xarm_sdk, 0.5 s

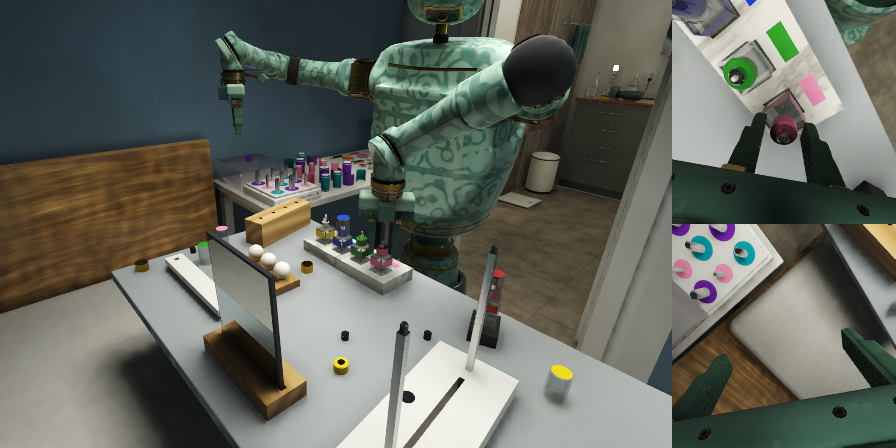R 377 -465 1055, -1 0 -100, 42 91 0, 110. L 365 119 886, 1 0 -100, -69 72 0, 36. Base. Camera 946 617 1275, -61 -68 -41, -75 66 2
right.set_servo_cartesian([376.7, -465.5, 1055.4, -180.0, -0.6, 155.1])
right.set_gripper_position(850)
left.set_servo_cartesian([364.6, 118.7, 886.3, -179.8, 0.4, -136.0])
left.set_gripper_position(277)
base.move(0.0, 0.0, 0.0)

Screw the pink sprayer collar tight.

right.set_servo_cartesian([376.6, -464.9, 1055.7, -180.0, -0.6, 155.1])
left.set_servo_cartesian([365.4, 119.0, 886.2, -179.8, 0.5, -135.4])
left.set_gripper_position(0)
